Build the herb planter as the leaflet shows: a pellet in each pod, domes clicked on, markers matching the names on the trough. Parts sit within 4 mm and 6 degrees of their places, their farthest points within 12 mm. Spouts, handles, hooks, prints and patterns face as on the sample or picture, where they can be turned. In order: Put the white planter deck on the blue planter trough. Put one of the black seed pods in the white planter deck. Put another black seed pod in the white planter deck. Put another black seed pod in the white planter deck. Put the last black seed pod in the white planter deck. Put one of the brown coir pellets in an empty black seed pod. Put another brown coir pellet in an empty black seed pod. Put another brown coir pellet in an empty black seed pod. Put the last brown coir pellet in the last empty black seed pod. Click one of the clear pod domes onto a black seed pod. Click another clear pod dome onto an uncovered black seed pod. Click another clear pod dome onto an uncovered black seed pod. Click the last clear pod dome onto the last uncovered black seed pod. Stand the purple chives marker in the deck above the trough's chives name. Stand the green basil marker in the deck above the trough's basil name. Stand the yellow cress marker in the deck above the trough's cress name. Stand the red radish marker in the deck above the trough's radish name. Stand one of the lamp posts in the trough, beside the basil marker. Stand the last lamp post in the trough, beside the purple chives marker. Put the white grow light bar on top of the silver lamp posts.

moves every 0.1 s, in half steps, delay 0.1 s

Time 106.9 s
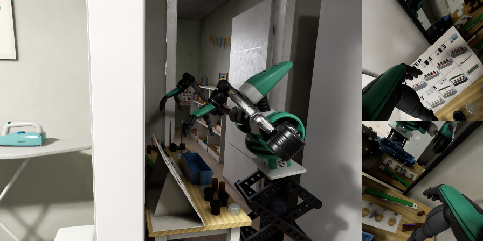C510 R485551637499600500400499492096t515488623i521606624m504606625r487607622l472604602e558553688 L520561513501600500600499508096t515512623i521394624m504394625r487393622l472396602e589553455

hold
R502492500 L502494500
R504478501e495496493 L504480501e495496503
R504462499500500502500e495488487 L504462501500500502500e492486507
R504448499e497474483 L504448501e496472509
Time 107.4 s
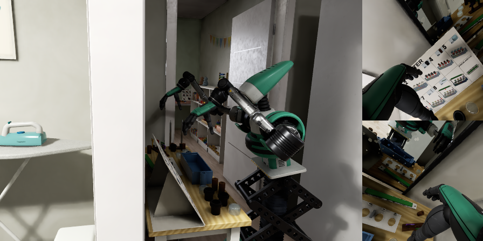C510 R486545637498600499400498492096t515488623i521606624m504606625r487607622l472604602e557552687 L520555514500600500600500508096t515512623i521394624m504394625r487393622l472396602e588552456

R504444501e496464481 L504444499e494466511
R502444500e496462481 L502444500e493466513
R500452500e499462484 L498450500e496466511
R498454500e503462486 L496454499e500464508
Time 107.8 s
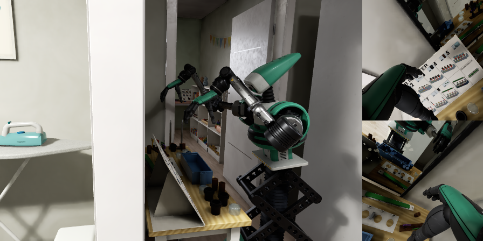C510 R486535638499600499400499492096t515488623i521606624m504606625r487607622l472604602e557544683 L521545514500600500600500508096t515512623i521394624m504394625r487393622l472396602e587545458

R498456500e502462488 L500456500e502464509
R500456500e503462486 L500458500e500466508
R500458500e502464488 L500458500e500466508
R498462500e501468486 L498462500e500470508
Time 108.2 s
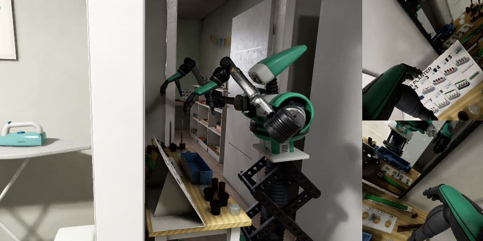C510 R486525638499600499400499492096t515488623i521606624m504606625r487607622l472604602e557536680 L520536513500600500600500508096t515512623i521394624m504394625r487393622l472396602e587537460

R496468499e501472486 L498466500e500474510
R496476497e502478488 L498476500500500498500e500478508
R498490500e498494489 L498488500e496494507
R498502500500500498500
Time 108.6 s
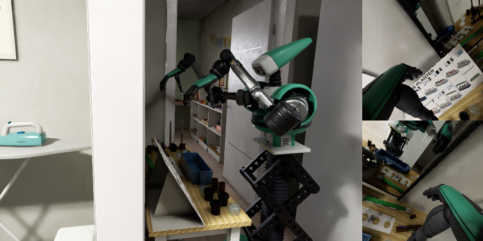C510 R486521637499600499400499493096t515488623i521606624m504606625r487607622l472604602e558532678 L520531513501600500600499508096t515512623i521394624m504394625r487393622l472396602e587533462

L498502500
L498498500
R502496500
hold
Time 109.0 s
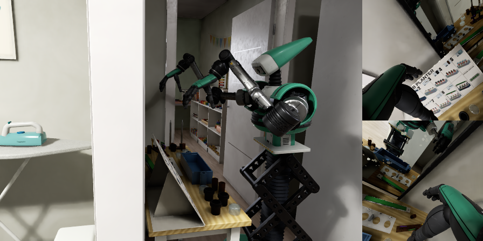C510 R485521637500600500400500492096t515488623i521606624m504606625r487607622l472604602e557532677 L520531513501600500600499508096t515512623i521394624m504394625r487393622l472396602e586534462

B500494503
B501483511
B502469520
B503457527
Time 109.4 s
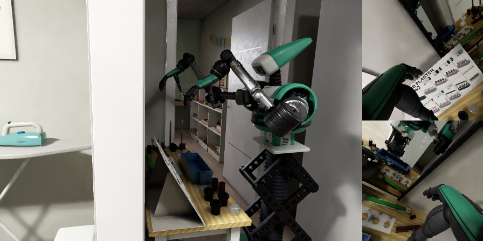C510 R482521639499600500401500489096t515488623i521606624m504606625r487607622l472604602e553532681 L521531516501600501599499512096t515512623i521394624m504394625r487393622l472396602e589534467

B504449530
B505445533
B505448532
B504454529
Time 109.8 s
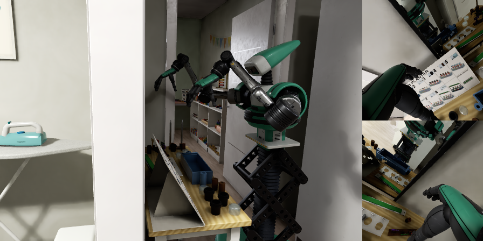C510 R473521649500600499402500480096t515488623i521606624m504606625r487607622l472604602e540532696 L523531531501600500598499521096t515512623i521394624m504394625r487393622l472396602e595534486

B502465522
B501478514
hold
hold
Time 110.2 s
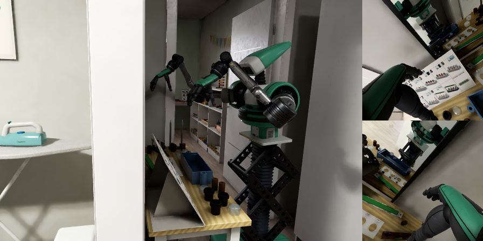C510 R469521652500600499403500476096t515488623i521606624m504606625r487607622l472604602e534532702 L524531535501600500597499524096t515512623i521394624m504394625r487393622l472396602e598534495

hold
hold
hold
hold
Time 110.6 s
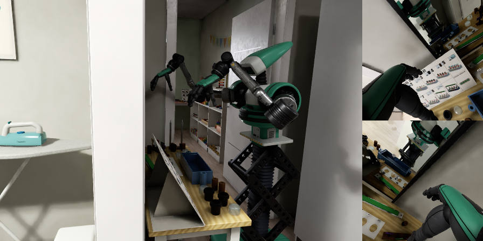C510 R470521650500600500403500476096t515488623i521606624m504606625r487607622l472604602e534532701 L524531534501600500597499524096t515512623i521394624m504394625r487393622l472396602e598534494

hold
hold
hold
hold
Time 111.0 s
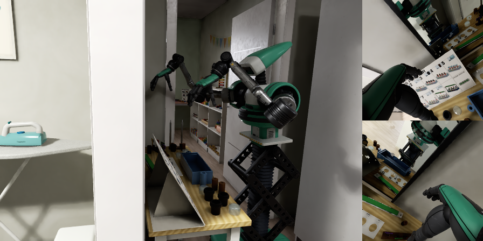C510 R470521651500600500403500476096t515488623i521606624m504606625r487607622l472604602e534532702 L524531534501600500597499524096t515512623i521394624m504394625r487393622l472396602e598534494

hold
Rm500497500
Ri498500500m500480498r500487501l500497502
Ri496500500m501453483r500460494l502476507
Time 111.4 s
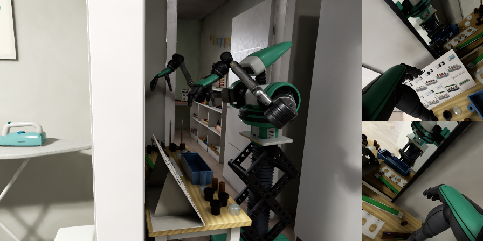C510 R470521651500600499403500476096t515488623i521606624m504601625r487604622l472604602e534532702 L524531534501600500597499524096t515512623i521394624m504394625r487393622l472396602e598534494

Ri495500500m502443459r502438468l506444494
Ri496500500m502459454r503447450l507438465
Rm501483466r502474452l505460454
Rr501495472l502489463
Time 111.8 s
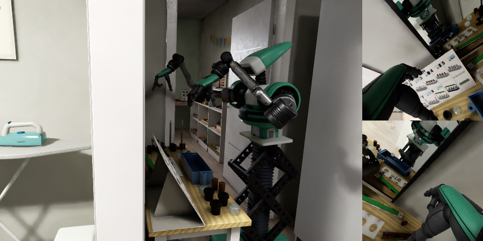C510 R470521651500600500403500476072t515488623i516605624m506544579r490540577l479538576e534532702 L524531534501600500597499524096t515512623i521394624m504394625r487393622l472396602e598534494

Rm500499495l500500487
Rt500501500i500495501l500501494
R504516489t500506501i500489501
R511540476t500512501i500484501
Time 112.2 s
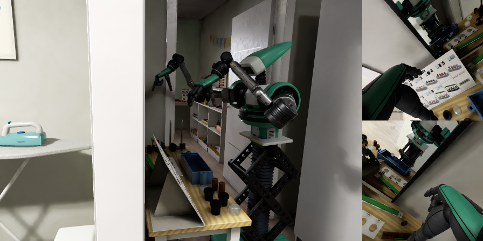C510 R470523649500600500403500476064t515491624i515597625m506543574r490540566l478539560e534533702 L524531534501600500597499524096t515512623i521394624m504394625r487393622l472396602e598534494

R516568464t500516501i500486500
R517588459t500513500i500494500
R519602457t500503500i500496500
R519604457t500513500i500486500m500500498r500500498l501500498
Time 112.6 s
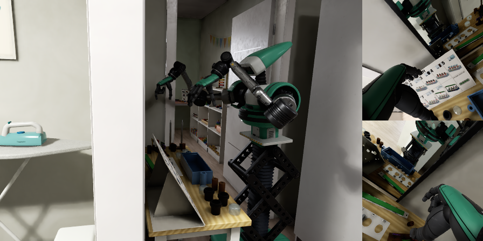C510 R473539642500600500403500476046t515505624i516587625m506543574r490540566l478539560e536542703 L524531534501600500597499524096t515512623i521394624m504394625r487393622l472396602e598534494

R519604459500502500500t500503500i500499500m500501500r501500500l501500500
R519604459r500500501
R519604459m500500501r500500501l500500501
R519604459e516538501
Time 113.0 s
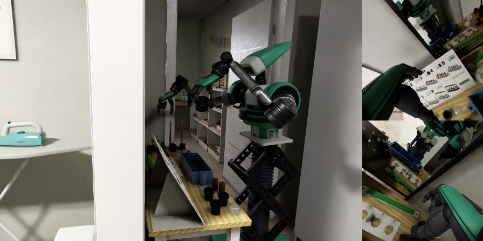C510 R477561633500600500403500477041t515508624i515586625m506544574r490540566l479539560e540552704 L524531534501600500597499524096t515512623i521394624m504394625r487393622l472396602e598534494

R519604459
R518604461
R516604461
R516604461
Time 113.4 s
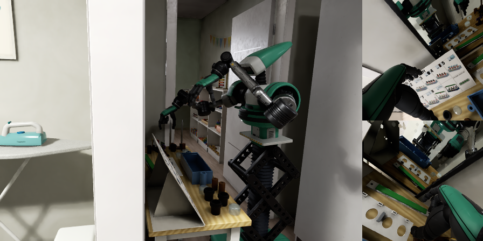C510 R480583625500600500403500477042t515508624i515586625m506544574r490540566l479539560e543561703 L524531534501600500597499524096t515512623i521394624m504394625r487393622l472396602e598534494

R516604462500502500500
R518606463
R518606465e514536481
R515606466e515534479
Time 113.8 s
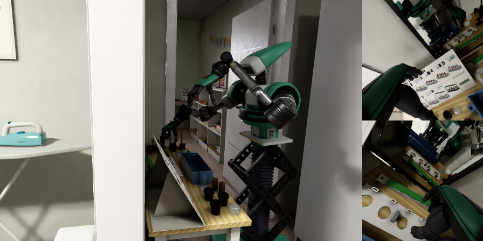C510 R484605617500600500402500478042t515508624i515586625m506544574r490540566l479539560e546569698 L524531534501600500597499524096t515512623i521394624m504394625r487393622l472396602e598534494

R512594472e515530479
R508576479e514526482
R506546489e508516489
R503520495
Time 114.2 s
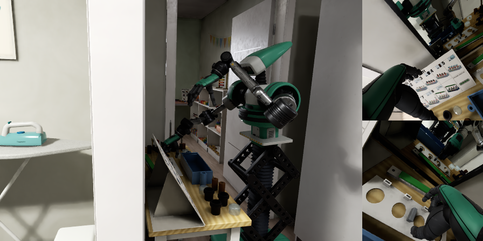C510 R486622612500600500402500478042t515508624i515586625m506544574r490540566l479539560e548574695 L524531534501600500597499524096t515512623i521394624m504394625r487393622l472396602e598534494

hold
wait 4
R500498502
hold
hold
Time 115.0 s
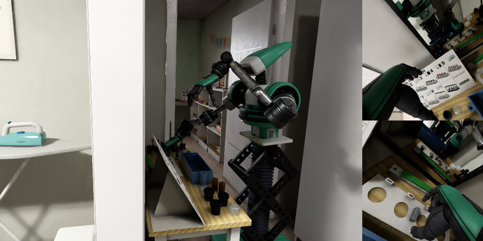C510 R485622612500600500402500478042t515508624i515586625m506544574r490540566l479539560e548574695 L524531534501600500597499524096t515512623i521394624m504394625r487393622l472396602e598534494

hold
R500522500500502500500t500505500i500495500
R498544500t500506500i500494500
R498546500i500494500
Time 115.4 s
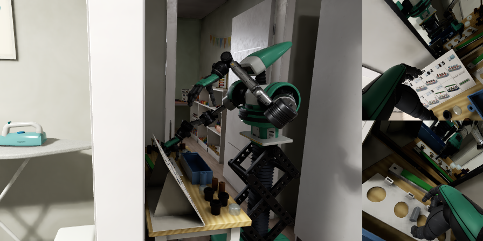C510 R485627612500600500402500479035t515512624i515582625m506544574r490540566l479539560e549576694 L524531534501600500597499524096t515512623i521394624m504394625r487393622l472396602e598534494

R500532500498500502500t500504500i500495500
R502516500t500503500i500495500
Rt500503500i500495500
Rt500504500i500495500
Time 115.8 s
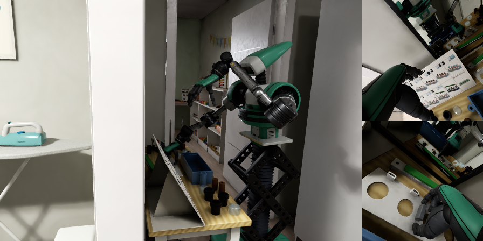C510 R485630612499600499402499479030t515515624i516577625m506544574r490540566l479539560e550577694 L524531534501600500597499524096t515512623i521394624m504394625r487393622l472396602e598534494

Ri500496500
R498502500t500504500i500496500
Rt500504500i500496500
Rt500505500
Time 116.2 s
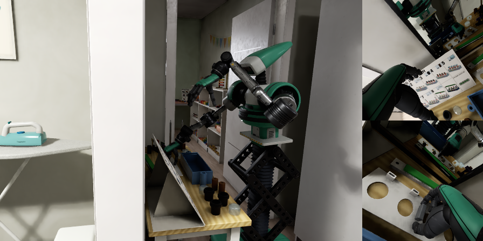C510 R485630612499600499402499479025t515518624i516573625m506543574r490540566l479539560e550577693 L524531534501600500597499524096t515512623i521394624m504394625r487393622l472396602e598534494

Ri500496500
Rt500505500i500501500
Rt500505500
Rt500505500
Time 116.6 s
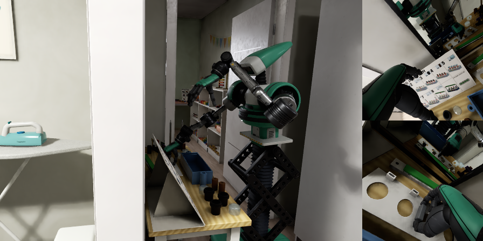C510 R485630612499600499402499479022t515521624i516573625m506543574r490540566l479539560e550577693 L524531534501600500597499524096t515512623i521394624m504394625r487393622l472396602e598534494

Rt500505500
Rt500505500
Rt500505500i499500500
Rt500506500
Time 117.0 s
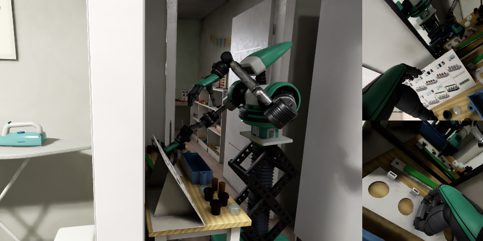C510 R485630612499600499402499479020t515524625i515575625m506543574r490540566l479539560e550577693 L524531534501600500597499524096t515512623i521394624m504394625r487393622l472396602e598534494

Rt500503500
Rt500506498i501493499m500500499r500500499l500500499
Rt501512496i502485497m500500497r500500497l500500497
Rt501517495i502480496l501500497 Li499500500m500507500r500502500
Ri502482496m500500497r500500497 Li497500500m500533494r500520501l501508504
Rm500500497r500500497l501501497 Li495500500m501556473r501552487l503537506
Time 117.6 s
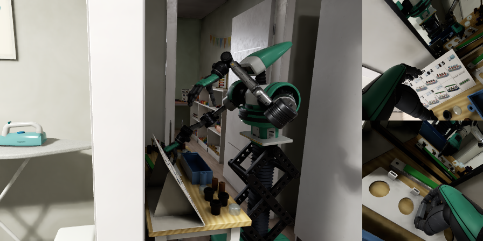C510 R485630612499600499402499479017t515526624i515574625m506543571r490540563l479539557e550577693 L524531534501600500597499524096t515512623i520394624m504404625r488398622l472397603e598534494

Rm500500497 Li495500500m502552456r502563458l507561486
Rm500500497r500500497 Lm502530459r502544447l506556458
Rm500500497r500500497l500500498 Lr502517459l505529452
Lm500502492r501502485l501505470
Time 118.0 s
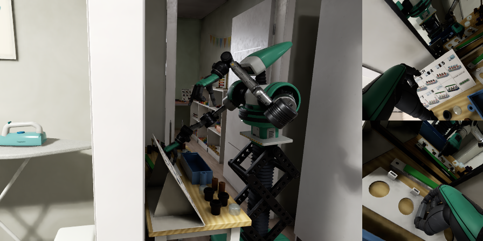C510 R485630612499600499402499479017t515526624i515574625m506544567r490540560l479540554e550577693 L524531534501600500597499524072t515512623i515395624m506456580r490460572l479462571e598534494

Rm500500497r500501497l500500498 Lm500501495r500500498l500499490
Lm500500496r500500498l500499497
R502500500m500500497l500501498 L500500500t500499500i500505501r500499496
R502480500 L503516495t500494502i500510502l500500499
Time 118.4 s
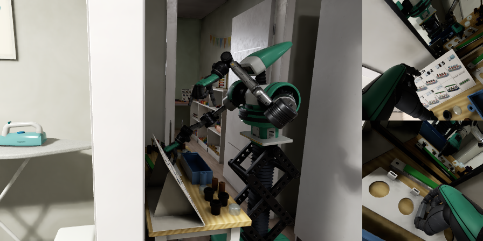C510 R485630612499600499402499479017t515526624i515574625m506544564r490541557l479540552e550577693 L524531534501600500597499524071t515512623i515396624m506456575r490460568l478461560e598534494

R502452500500500498500m500501498r499501499l500501499 L507538485500502500500t500489501i500510501
R506422501 L511566476500504500500t500492501i500507501
R513404507501502496500e480470516 L514586472500506500500t500495500i500504500
R526398512499502494500r500502499l500501500 L516598471500506500500t500496500
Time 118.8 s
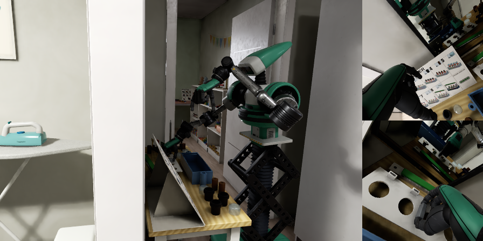C510 R487617613501600499402501480018t515526624i515574625m506545563r490542556l478541551e548573696 L526544530501600500598499522056t515502624i515406626m506456574r490460566l479461560e609537491

R538400512499500494500 L514602472500506500500t500495501i500506501m500500499r500500499
R555410511499500494500 L512602474500506500500t499500500i499500500m500501500r500501500
R570424508499500494500 L511602476t500497500i500504500m500501500
R584446497499500494500 L514602474500504500500t500489500i500510500m500500498r500500498l500500498
